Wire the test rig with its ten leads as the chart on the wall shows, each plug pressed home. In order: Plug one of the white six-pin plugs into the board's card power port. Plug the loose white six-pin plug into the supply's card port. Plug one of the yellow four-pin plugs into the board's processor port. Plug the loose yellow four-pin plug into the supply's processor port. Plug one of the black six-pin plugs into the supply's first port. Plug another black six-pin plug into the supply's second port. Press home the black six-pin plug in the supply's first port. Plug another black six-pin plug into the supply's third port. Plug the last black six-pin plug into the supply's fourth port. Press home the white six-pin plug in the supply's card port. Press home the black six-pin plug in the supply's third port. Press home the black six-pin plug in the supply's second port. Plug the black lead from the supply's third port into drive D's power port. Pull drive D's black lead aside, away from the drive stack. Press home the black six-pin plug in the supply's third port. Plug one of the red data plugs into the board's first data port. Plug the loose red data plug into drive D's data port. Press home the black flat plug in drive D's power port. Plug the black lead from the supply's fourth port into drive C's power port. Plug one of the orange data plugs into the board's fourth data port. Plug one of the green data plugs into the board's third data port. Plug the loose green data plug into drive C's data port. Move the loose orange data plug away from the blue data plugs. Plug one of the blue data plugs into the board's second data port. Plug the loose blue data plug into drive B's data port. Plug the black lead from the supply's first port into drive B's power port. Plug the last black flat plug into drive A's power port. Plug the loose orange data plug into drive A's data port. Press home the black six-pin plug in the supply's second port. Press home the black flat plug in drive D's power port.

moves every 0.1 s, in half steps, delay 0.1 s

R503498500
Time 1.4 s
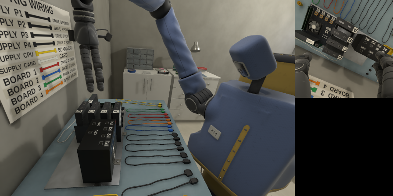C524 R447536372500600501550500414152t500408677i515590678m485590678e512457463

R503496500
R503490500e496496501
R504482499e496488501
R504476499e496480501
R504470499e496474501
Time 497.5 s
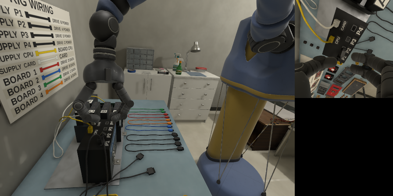C524 R469558338502596473591510541029t500473658i515525660m485525660e564417358

R497506503499522501500
hold
hold
R501496501500500500500
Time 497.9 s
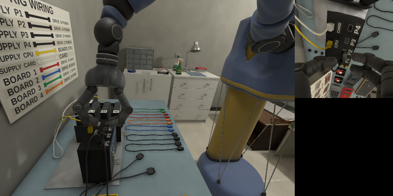C524 R468561337497596472596510525029t500473658i515525660m485525660e564416358

hold
R503504500t500501500i500499500m500499500
R503518494
R503528492
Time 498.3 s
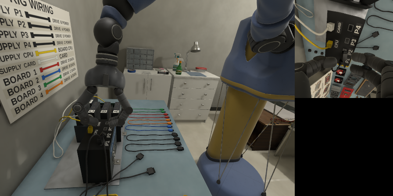C524 R468561337497596472596510525029t500473658i515525660m485525660e564416358

R502530493
R501522496
R503516497
R503508500
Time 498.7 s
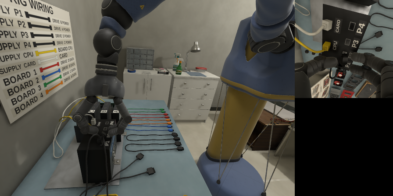C524 R468568335497596473596510525027t500474658i515524660m485524660e562421356

hold
hold
Rt500504500i500496501m500495500
hold
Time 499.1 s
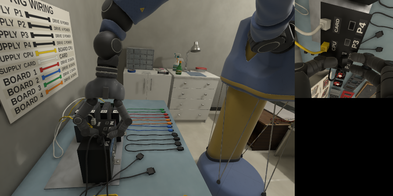C524 R468569335497596473596510525027t500474658i515523659m485524660e562421356

Rt500504500m500495500
Rt500503500i500496501m500495500
Rt500503500i500496501m500495500
Rt500503500i500496501m500495500
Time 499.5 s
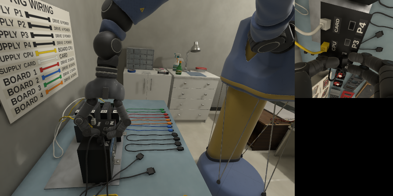C524 R468569335497596473596510525017t500479659i515519659m485518660e562422356

Rt500504500i500496501m500495500
Rt500499500i500496501m500500499
Ri500496501m500501500
Rt500502498i500501500m500498499
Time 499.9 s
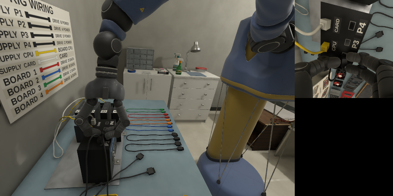C524 R468569335497596473596510525011t500481659i515514659m485515660e562422356

Rt500504498i500500499m500496499
hold
hold
hold
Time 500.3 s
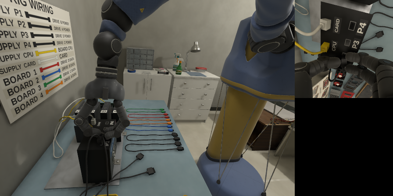C524 R468569335497596473596510525010t500481658i515513658m485514660e562422356

R503494503
R503490503
R506486503t500503499i500499500m500496498
R507482504t500504499i500498500
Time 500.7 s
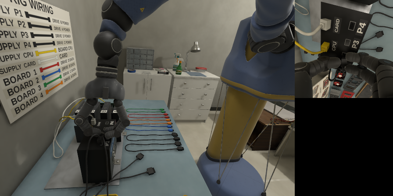C524 R468569335497596472596510525009t500482658i515513659m485514660e562421356

R513480504m500495498
R516478504t500505498i500497499
Ri500496499m500494498
R504492501t500505498i500496498m500494498
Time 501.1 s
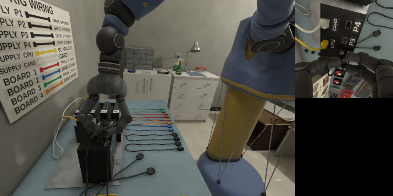C524 R470565335497596472596510525007t500483658i515513659m485513660e564418356

Rt500506498i500495498
R501496501t500506497i500494497m500493496
Rt500506497
Rt500507497i500493496m500492496
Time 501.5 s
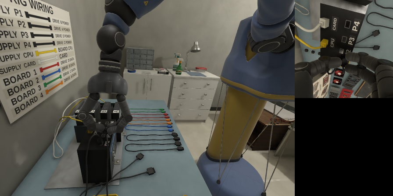C524 R470565335497596472596510525007t500484658i515513660m485513661e565418356

Rm500492495
R503496500
hold
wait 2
R527494499507514499500
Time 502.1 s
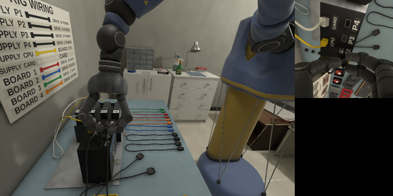C524 R470565335497596473596510525007t500484658i515513660m485513661e565418356

R554492495514528497500
R564492491516534496500t500508496i500492495m500491494e554484464
R559500495516534496500t500509496i500491495m500490494e541492471
R550510499514534495500t500510495i500490494m500489493
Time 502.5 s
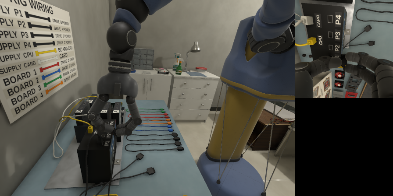C524 R479564334495598480599507509006t500484658i515513660m485513661e574414350

R541520499511536494500
R537526500511536494500
R537528500511534494500m500488493
R537530500510534493500
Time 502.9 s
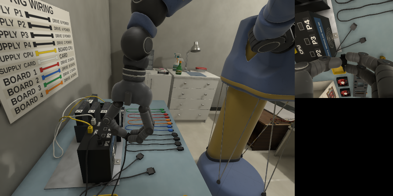C524 R488569334495599491598503483006t500484658i515512660m485513661e581413345

R537532500507536493500
R537534503506536494500
R537534506506536494500
R538536505504536496500
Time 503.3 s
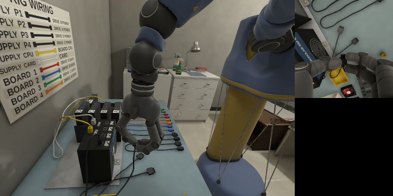C524 R496577334498600497591501458006t500484658i515512660m485513661e582415343

R540538506503536497500
R541540510501536499500
R541540510500536500500
R541540510500538500500
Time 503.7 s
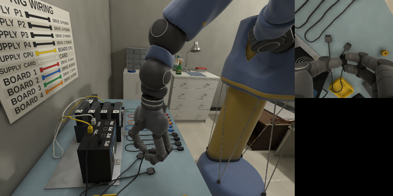C524 R504586335500600500576500434006t500484658i515512660m485513661e581417343

R539536509500536500500
R525520506500520500500
R510504504500506500500e486508505
Rt500508496m500489493e486506505
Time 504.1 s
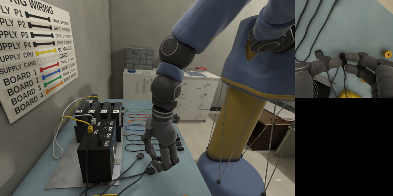C524 R511594336500600500558500419006t500484658i515512660m485513661e580418343

Rt500506497i500492495m500491494
R501496501
hold
R501498501
hold
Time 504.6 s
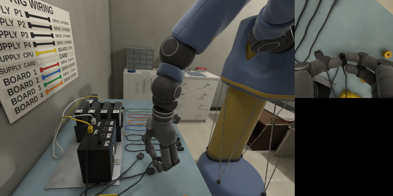C524 R511594336500600500558500419006t500484658i515512660m485513661e580418343

hold
hold
R532504505501516501500
R565514509503532503500
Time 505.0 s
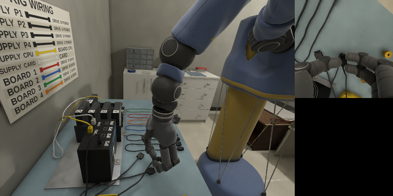C524 R512594336500600500557500418006t500484658i515512660m485513661e579418343

R580518511504536504500m500490494
R578520511506534503500t500508497i500491494
R571524509506530500500t500509496i500490494m500488493
R564528508506524500500t500510496i500489493
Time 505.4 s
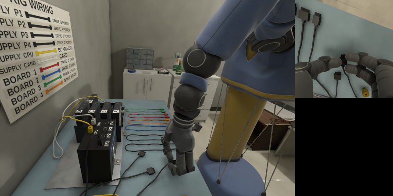C524 R528599338498600504534504406006t500484658i515512660m485513661e586416340

R551526506504516501500m500488492
R537520503503508500500e517526475
R520510503t500508497i500490494m500489493e512524480
Rt500506498i500492495m500491494
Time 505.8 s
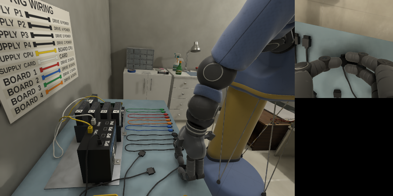C524 R537605339498600507524507403006t500484658i515512660m485513661e590419336

hold
hold
Rt500503499i500496497m500495497
R503496503t500500499i500499500m500499500
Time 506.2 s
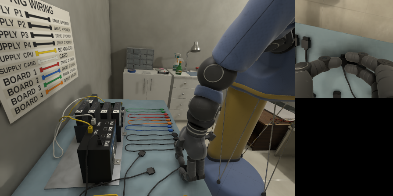C524 R537605339499600507524507403007t500484659i515512660m485513661e591420335

Rt500498500i500502500m500502500
Rt500497500i500503500m500503500
Rt500496500i500505500m500505500
Rt500492500i500509500m500509500
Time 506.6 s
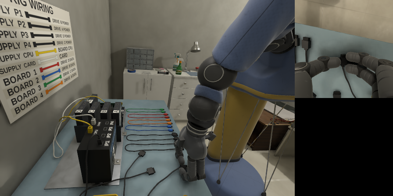C524 R537605339499600507524507403011t500481658i515514660m485515661e591420335

Rt500492500i500510500m500510499
Rt500495500i500508500
hold
hold
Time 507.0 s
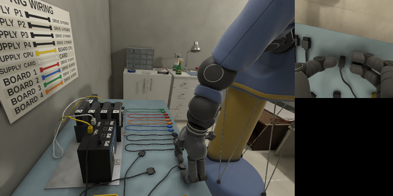C524 R537605339499600507524507403029t500473658i515524660m485525660e591420335

hold
hold
hold
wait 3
R501492501
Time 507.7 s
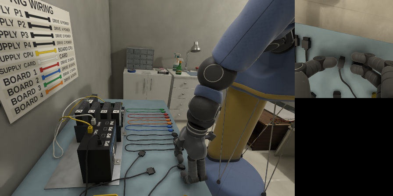C524 R537605339499600507524507403030t500473658i515525660m485526660e591420335

R501484501
R501474501
R501466501
R503460503
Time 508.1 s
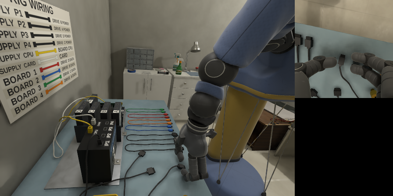C524 R537601339499600507524507403030t500473658i515525660m485526660e592417336

R503454503
R501460501
hold
hold
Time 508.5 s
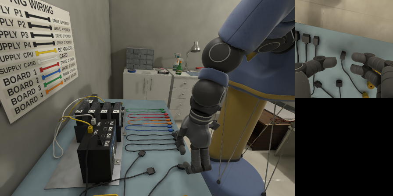C524 R537594339498600507524507403030t500473658i515525660m485526660e595411339

hold
R501496501
hold
R503494503
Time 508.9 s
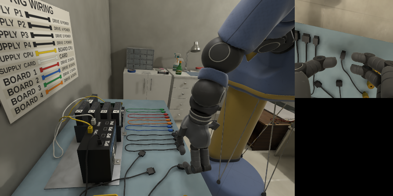C524 R537594339499600507524507403030t500473658i515525660m485526660e595411339

hold
hold
hold
R501496501499484501500t500503500i500499500m500499500
R501494501497470500500t500505499i500497499m500498499
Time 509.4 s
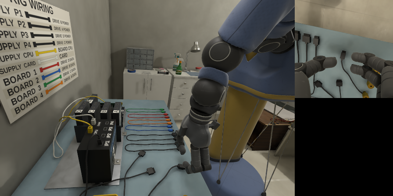C524 R537594339499600507524507403030t500473658i515525660m485526660e595410339

R503494503497464500500t500502500i500499500m500499500
R503494503497462500500t500503499i500498499m500498499
R501496504497462500500t500504498i500496498m500496499e496512493
R501496504497464497500t500498501i500500501m500499501
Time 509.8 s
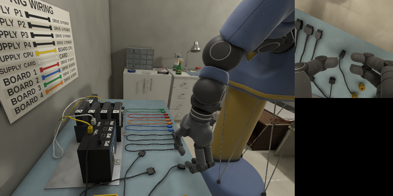C524 R537593339497600504548505412025t500477658i515524660m485524659e599412336

R501496504497464497500i500501501
R503496503499464499500
R503494500499464499500
R501492501499462499500
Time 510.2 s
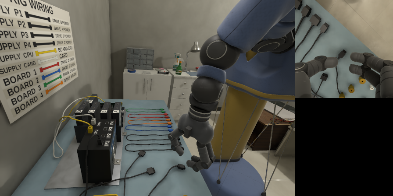C524 R537593339498600502570503429025t500475659i515523660m485523660e600412335

R500494503497462497500
R500496503497464497500
R500496503499464499500
R500496503499464499500
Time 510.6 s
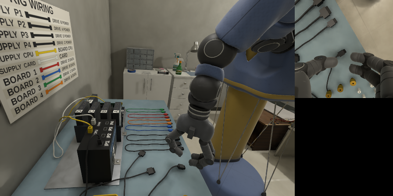C524 R537592339500600501587501451026t500475659i515523660m485523660e601414333

R501496501499464499500e496516493
R500498503499464501500
R497498503499462501500
R497498503500462500500
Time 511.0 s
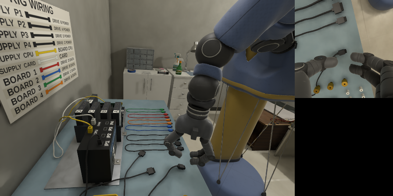C524 R537592339500600500597500477026t500475659i515523660m485523660e603416331

R497498503500464500500
R499498501500464500500e499518490
R497496503500464500500
R499496504500464500500
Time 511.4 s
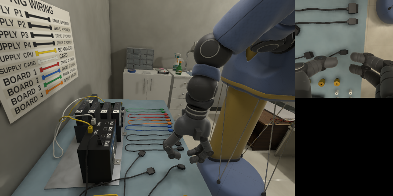C524 R536593339500600500600500505026t500475659i515523660m485523660e605419329

R499498504499462501500
R497498503499462501500
R499498501500464500500
R497498503500464500500e499520490
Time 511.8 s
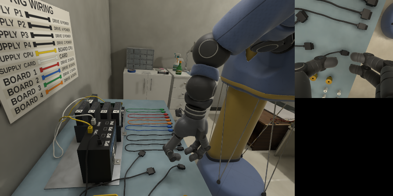C524 R535593340500600500594500533026t500475659i515523660m485523660e607422326

R497498503500464500500
R497496503499464501500
R499498501500462503500
R499502501501462501500
